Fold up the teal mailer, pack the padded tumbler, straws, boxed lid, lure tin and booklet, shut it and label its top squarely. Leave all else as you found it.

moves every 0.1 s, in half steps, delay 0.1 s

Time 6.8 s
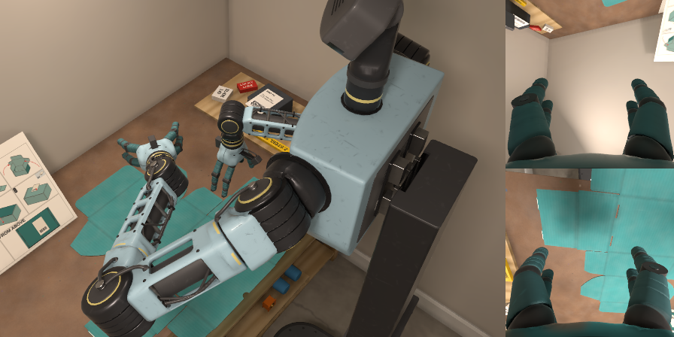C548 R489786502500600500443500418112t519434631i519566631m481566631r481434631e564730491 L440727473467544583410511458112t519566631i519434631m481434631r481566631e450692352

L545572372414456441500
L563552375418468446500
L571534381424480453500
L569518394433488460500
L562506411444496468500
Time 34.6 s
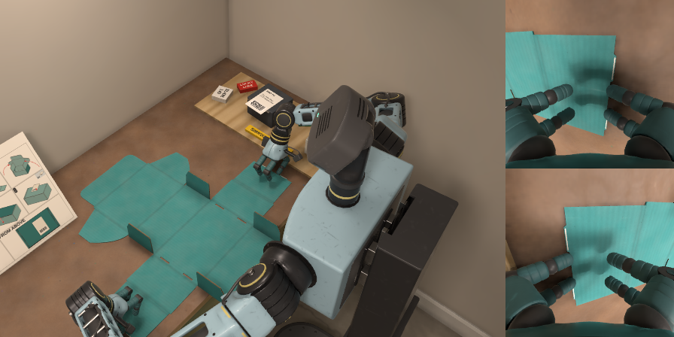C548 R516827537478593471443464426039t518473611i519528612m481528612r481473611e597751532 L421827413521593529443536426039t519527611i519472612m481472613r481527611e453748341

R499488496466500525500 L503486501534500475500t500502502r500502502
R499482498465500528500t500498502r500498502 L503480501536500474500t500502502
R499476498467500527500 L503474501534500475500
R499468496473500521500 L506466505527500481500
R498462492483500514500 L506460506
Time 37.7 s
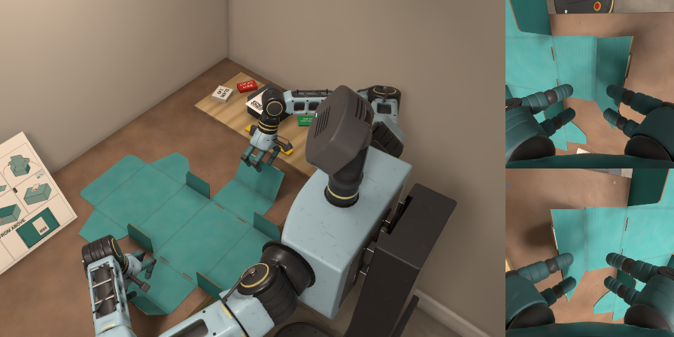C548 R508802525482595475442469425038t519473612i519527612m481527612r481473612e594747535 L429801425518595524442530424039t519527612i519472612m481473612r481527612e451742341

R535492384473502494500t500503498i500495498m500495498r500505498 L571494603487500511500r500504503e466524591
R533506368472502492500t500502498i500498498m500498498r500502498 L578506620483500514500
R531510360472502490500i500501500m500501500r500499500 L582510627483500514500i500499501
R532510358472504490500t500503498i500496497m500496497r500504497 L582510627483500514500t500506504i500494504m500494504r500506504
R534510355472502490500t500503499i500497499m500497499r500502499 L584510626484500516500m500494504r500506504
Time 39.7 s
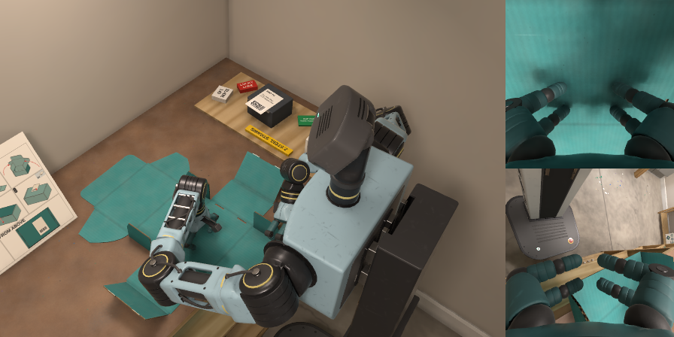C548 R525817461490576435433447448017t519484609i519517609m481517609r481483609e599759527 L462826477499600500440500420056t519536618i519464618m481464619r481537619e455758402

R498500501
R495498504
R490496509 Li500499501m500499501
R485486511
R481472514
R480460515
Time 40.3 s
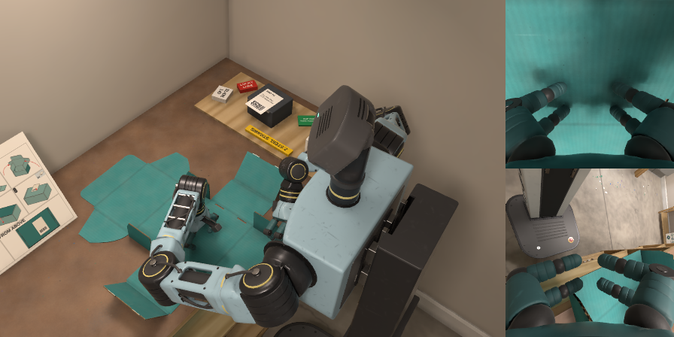C548 R524816462490576435433447448017t519483609i519517609m481517609r481483609e599759527 L462826477499600500440500420056t519536618i519464618m481464619r481537619e455758402

R476454518
R469450520503500503500e483486514 Li500499502r500499501
R462450525504500507500r500501499 Lt499502502
R457452530507500510500 Lm500498501
R452456534510500512500
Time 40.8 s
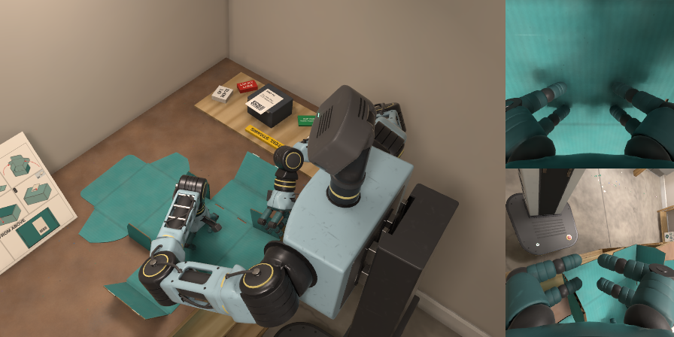C548 R520808466489576436434447448017t519483609i519517609m481517609r481482610e596758529 L462826477499600500440500420056t519536619i519464619m481464619r481537619e455758402

R448462540r500502498
R442466542504498505500
R435474548504498507500r500502499
R430482552508498512500
R427492553512500517500
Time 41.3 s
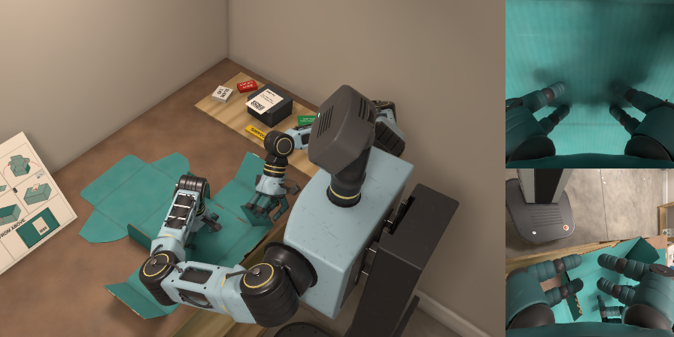C548 R510800473485578439437445445017t519483609i519517609m481517609r481484608e590758531 L462826477499600500440500420056t518536619i519464619m481463619r481536619e455758402

R425502555515500520500r500499501 Lt500503501i500498502
R423514556516500522500
R425522555517500522500r500498502
R432520549515500520500r500497502 Lr500500499
R441516544514502519500 Lt501503501
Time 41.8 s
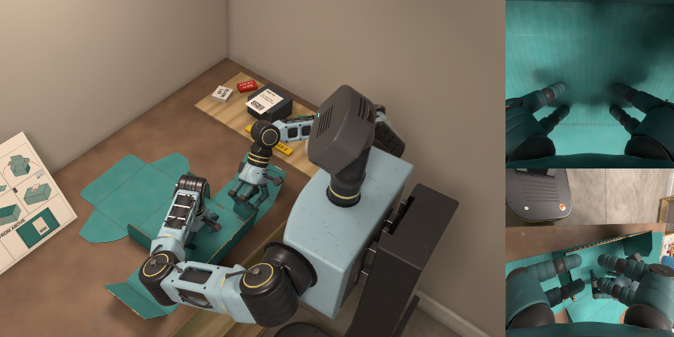C548 R495801485474581447445443439017t519483609i519517609m481517609r481486607e582761531 L462826477500600500440500420056t518536619i519464619m481463619r481536619e455758402

R448512535514502517500r500496503
R457512530513502515500
R471510520508500512500r500499500 Lt500503501m500498501
R486506509504500507500r500501499 Lr500500501
R508498493500500500500t500497502
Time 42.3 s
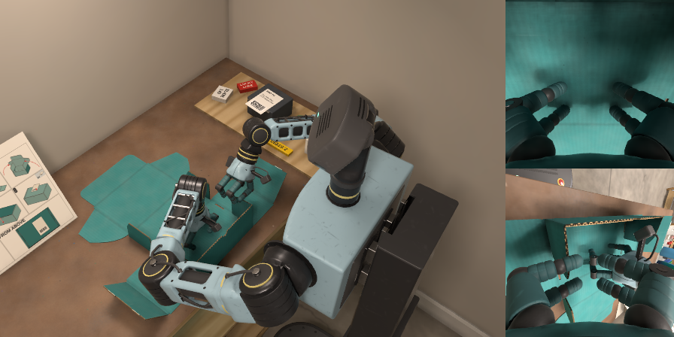C548 R486803491467582453450443435015t519485608i519517609m481517609r481482610e579762530 L462826477500600500439500421056t519536619i519464619m481464619r481536618e455758402

R522488483494500494500t500496503
R519474486489500485500
R501464497486500481500t500496503
R465468530493500492500t500497502 Li500497502r500501500
R433482561504500507500t500499501 Lt500504501
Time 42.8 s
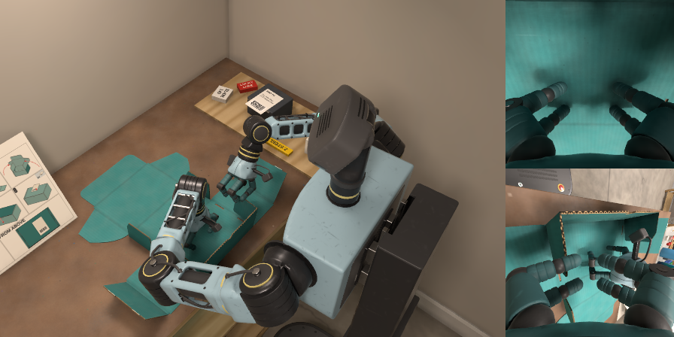C548 R488800490471582451447443437018t519482610i519517609m481517609r481483609e579761531 L462826477500600500440500420056t519536619i519464619m481464619r481536619e455758402

R410498585516500522500t500501499
R399508597525500534500
R392514602532500540500
R387516599535500543500t500501499
R382514592535502543500 Lm500497501
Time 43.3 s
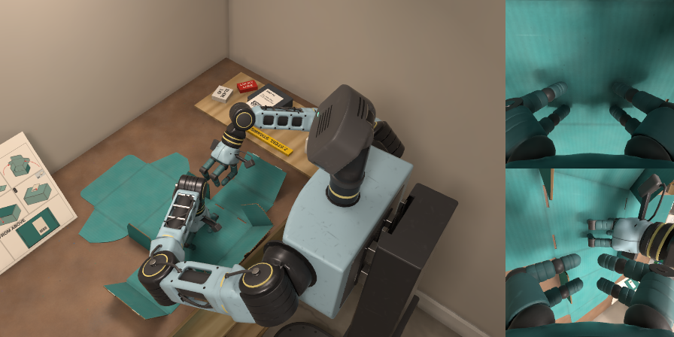C548 R472799505461581457454442432018t519482610i519517609m481517609r481483609e569762530 L462826477500600500440500420056t519537619i519464619m481464619r481537619e455758402

R378514585535502543500 Li500496502
R375518575532502542500
R380526565532502540500
R404546549524502530500
R435566533517504520500 Lt500503501
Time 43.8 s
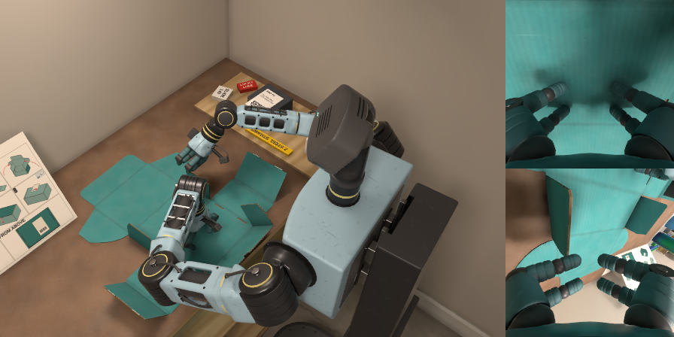C548 R448802522440575472470447421018t519483609i519517609m481517609r481483609e557764526 L462826477500600500440500420056t519537619i519464619m481464619r481537619e455758402

R466578517
R487576506
R499554498 Li500495501
R503532497 Lm500496500
hold
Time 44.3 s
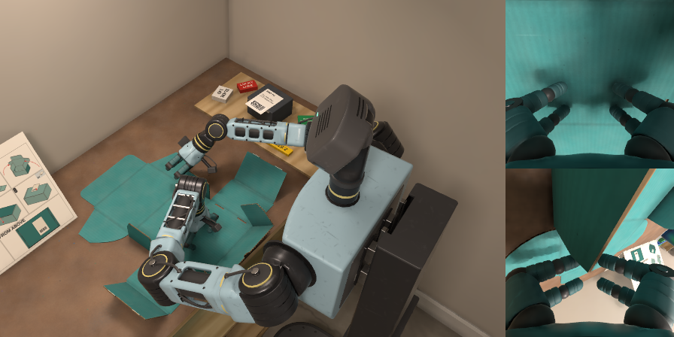C548 R440815526433571478473450418018t519483609i519517609m481517609r481483609e551767521 L462826477500600500440500420056t519537619i519464619m481464619r481537619e455758402

hold
Lm500497501
Li500495502
hold
Lt500504501
R497500499
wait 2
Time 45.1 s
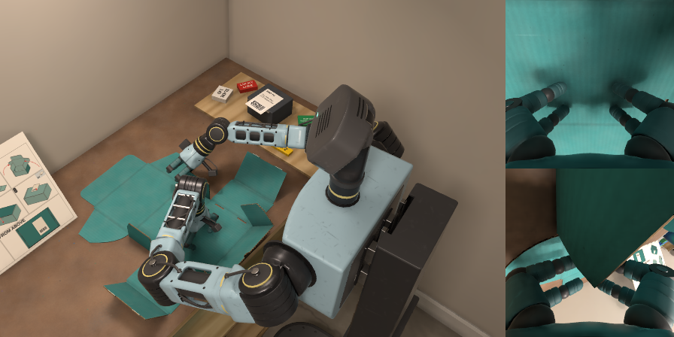C548 R440816526433571479473450418018t519483609i519517609m481517609r481483609e551768520 L462826477500600500440500420057t519536619i519464619m481463619r481536619e455758402

R498500501
Lm500498501
hold
Lt499505502
Lr500502501
R501500497
R505500494e507496508
R510492491e514496510 Li500495502
R513480488
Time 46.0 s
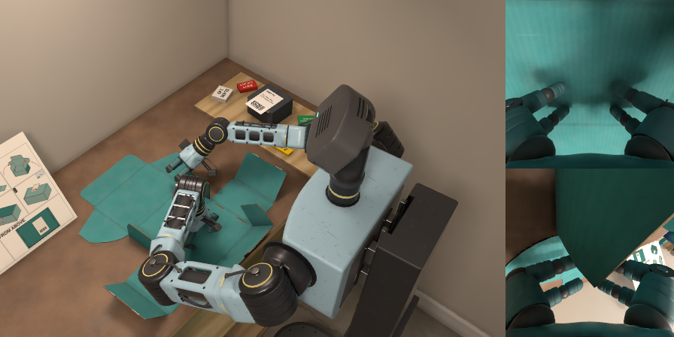C548 R440816526433571479473450418018t519483609i519517609m481517609r481483609e551768520 L462826477500600500440500420057t518537619i519464619m481463619r481537619e455758402

R519466486
R522458483 Lt500504501
R526452477 Lr500501500
R533450473496498495500 Li500494502
R538450469493500492500
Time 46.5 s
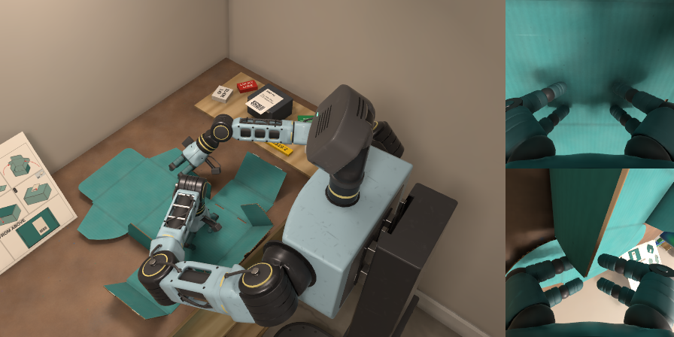C548 R444809523433571479473450418019t519482610i519517609m481517609r481483609e558766524 L462826477500600500440500420057t518537619i519464619m481463619r481537619e455758402

R543454465489500487500t500502499 Lt500504501
R549460461486500481500 Lt501504501
R552468458481500474500 Lr500500501
R557474455478500471500t500502499
R561482449478500471500 Lm500499501
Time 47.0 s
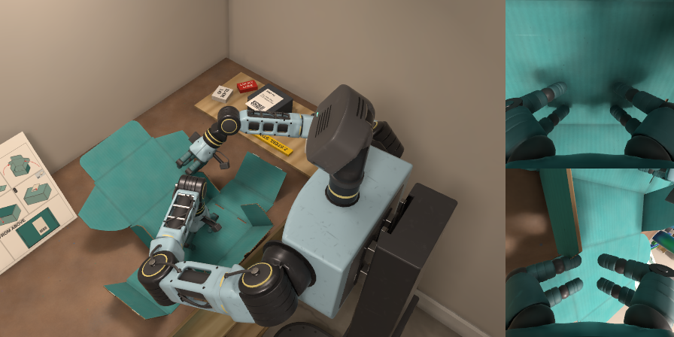C548 R452802517439575474469448421017t519483609i519517609m481517609r481483609e562764527 L462826477500600500439500420058t519537619i519463619m481463619r481537619e455758402

R567490445479498475500 Lt500503501
R570500444482498476500
R572510443483498478500t500499501
R572520443483500478500
R569522447483500478500t500498501
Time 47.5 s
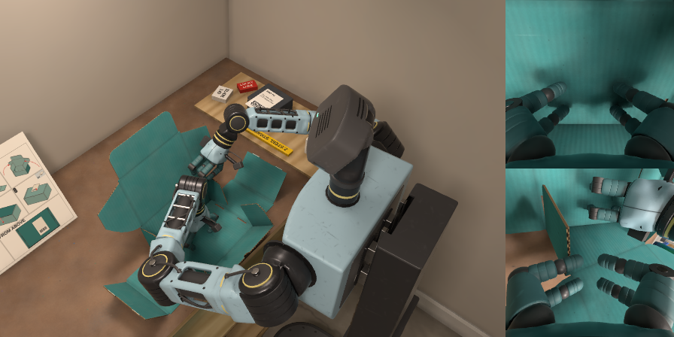C548 R465799507452580465460444427015t519485608i519517609m481517609r481483609e567763529 L462826477499600500439500420058t519537619i519463619m481463619r481537619e455758402

R564520450483500480500t500497502 Lt500502501
R551512461486500483500
R533508473490500488500t500497502
R518506484t500499500r500498502 Lm500500501r500499500
R508504491496498495500t500500499 Lt499502501
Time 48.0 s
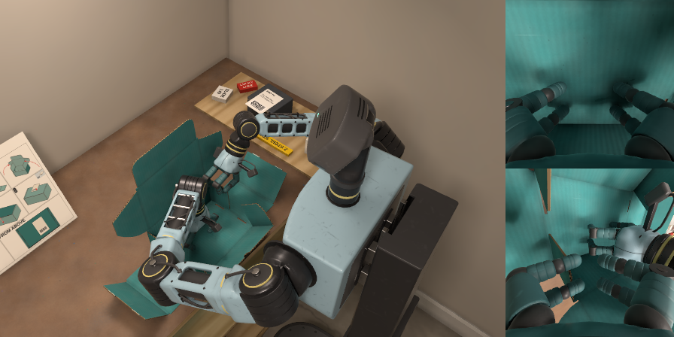C548 R476802499461582458453443433018t519483610i519517609m481517609r481485607e573763529 L462826477499600500439500420058t519537619i519463619m481463619r481537619e455758402

Rt500501499r500497503 Li500494503
Rr500496503
Rr500496503
R497504499r500495503 Lt500501501i500495502
Rr500495504
Rr500495504 L498494492501500496500t500497500i500502500m500504500r500497499
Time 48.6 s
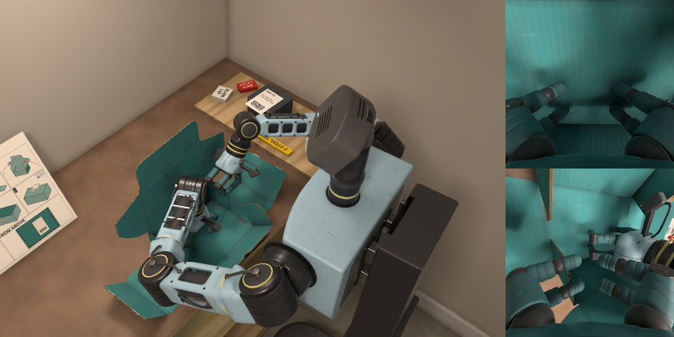C548 R478802498463582456452443433018t519483609i519517609m481517609r481485608e573763529 L462826477500600501440500420058t518537619i519463619m481463619r481536619e454758402

Rr500495504 L500456485506498486500t500493499i500510498m500511498r500490498
Rr500494504 L500416479510496478500t500487497i500519495m500519495r500482495
Rr500493505 L500380475514494470500t500483493i500526489m500525489r500476490
L500374466513494469500t500490495i500515493m500514493r500486493
Rr500492505 L503380455514496466500t500502495i500494496m500494496r500506496
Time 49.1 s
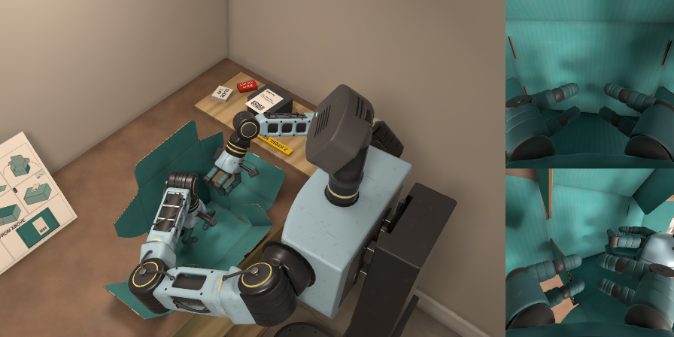C548 R477802498463582456452443433018t519483609i519517609m481517609r481485608e573763530 L463814474511599506442511419023t519522615i519483613m481483613r481517613e451756396

L507400435514496466500t500505496i500489498m500490498r500510498
Rr500492505 L512424412514496466500m500491498e478488390
L519446389512496465500t500498498i500499498m500499498r500501498
L524460377512494465500t500498499r500499499
Rr500492505 L536470375512494465500t500496499m500504499r500496499
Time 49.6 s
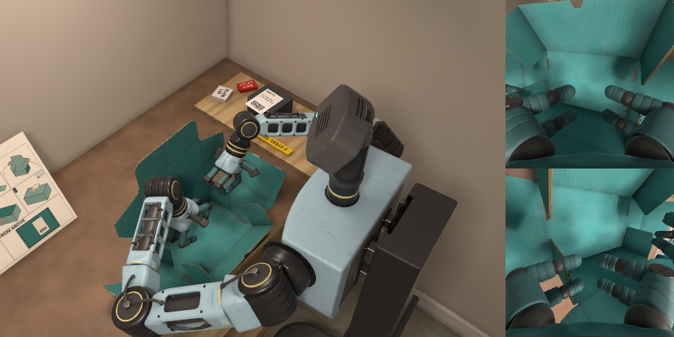C548 R477802498463582456452443433018t519483609i519517609m481517609r481484608e573763530 L465798460531594516449531419032t518524610i519476610m481476610r481524610e446753378

L550478381514496464500t500499499i500501499m500501499r500499499
L570486392514496464500t500496498i500506497m500505497r500495497
Rr500492506 L589492403514496464500t500495500i500505500m500505500r500495500
L588508420511496469500
Rr500491506 L573528439507498477500t500499500i500502500m500502500r500499500
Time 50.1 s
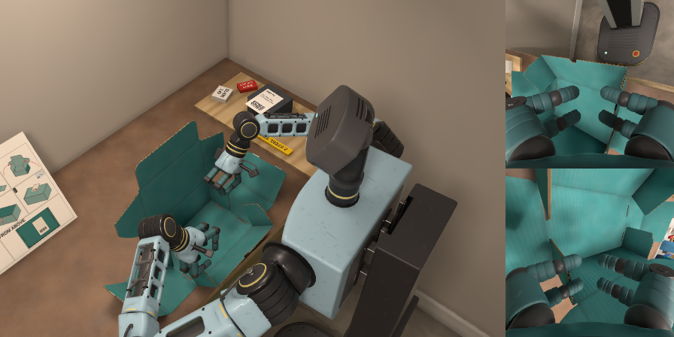C548 R477802498463582457452443433018t519483609i519517609m481517609r481484609e573763530 L477794440550583527461549422022t518519608i519481608m481481608r481519608e450752351

L549538461t500495497i500509495m500508496r500492496
L527530479501500491500t500498500i500503499m500503499r500497499
Lt500496498i500505497m500505497r500494497
Lt500502502i500497502m500497502r500503502
Lr500503503
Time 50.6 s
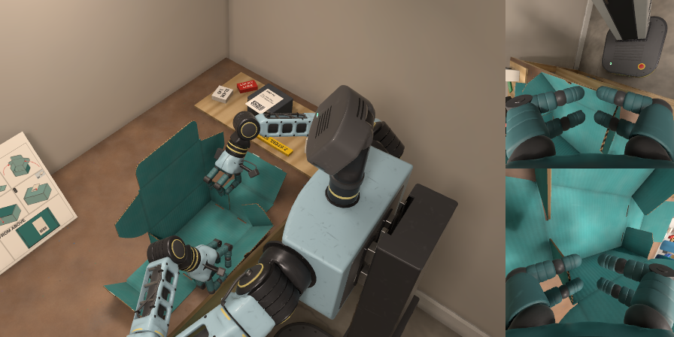C548 R477802498463582457452443433018t519483609i519517609m481517609r481483609e573763530 L485799433556577529466554423012t518515607i519487606m481487606r481513606e454751341

Lt500502502i500497503m500496503r500504503
hold
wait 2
L499500503
hold
hold
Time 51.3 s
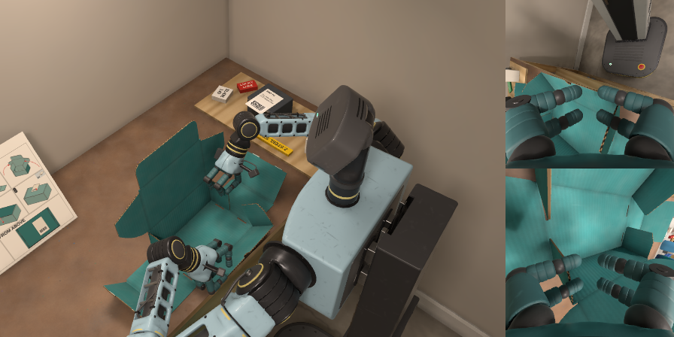C548 R477802498463582457452444433018t519483609i519517609m481517609r481483609e573763530 L485799433556577529466554423017t518517609i519483609m481483609r481517609e455751341

L500500500
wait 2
L495508504
Rr500491505 L487512512501500502500
L460504532507500510500
L435494552514500519500
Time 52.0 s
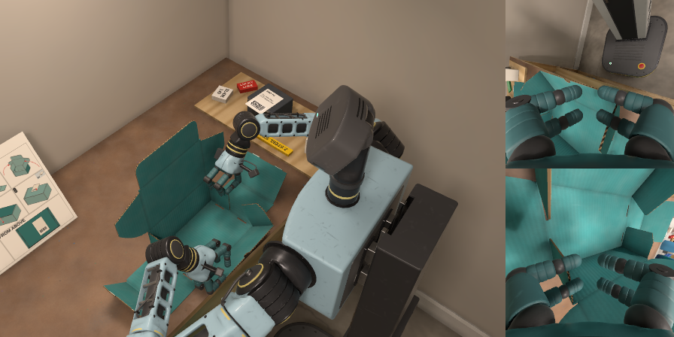C548 R477802498463582457452444433018t519483609i519517609m481517609r481483609e573763530 L484800434556577529466554423017t518517609i519483609m481483609r481517609e454752342

L419492561518500524500
L418502564518500524500e483506539
L421512561517500522500
L426520557517500522500r500503502
L434518550515500520500
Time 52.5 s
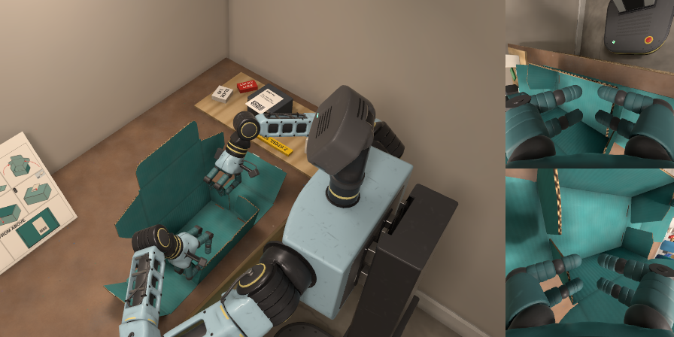C548 R477802498463582457452444433018t519483609i519517609m481517609r481483609e573763530 L469800445545581537458556429017t518517609i519483609m481483609r481515608e452753348

L441514546514498519500
L449508539514498517500r500503503
R500508500 L457508535513498515500r500502502
L464510530510500512500r500499500
L469512527t500502501r500499499
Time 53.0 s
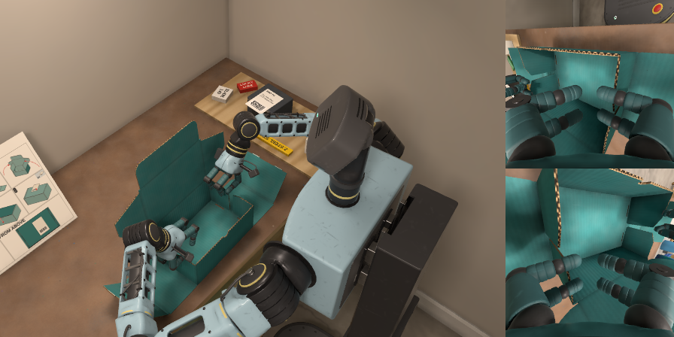C548 R477802498463582457452444433018t519483609i519517609m481517609r481483609e573763530 L457803454535582545451557434016t518515608i519483609m481483609r481518610e450755354

L479516519
L489518512t500503502
L498516507
Lt500504503
hold
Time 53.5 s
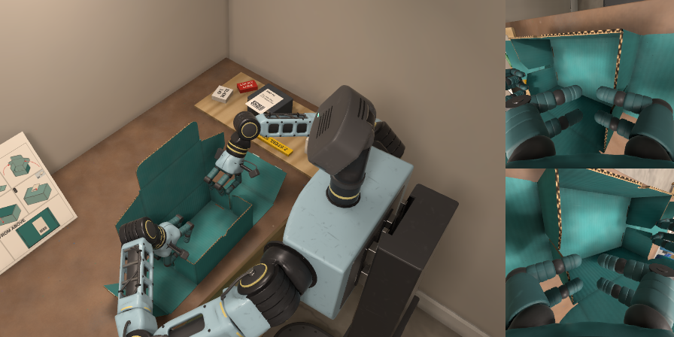C548 R478802498463582457452443433018t519483609i519517609m481517609r481483609e573763530 L454804457534582546450557435015t518515607i519483609m481483609r481514607e450756357

L500512500t501505504r500504503
hold
Lt501506505r500505504
R498504501 Lr500505504
R501486496495500497500 Lt499507505r500506504
R504462492 Lt498507506
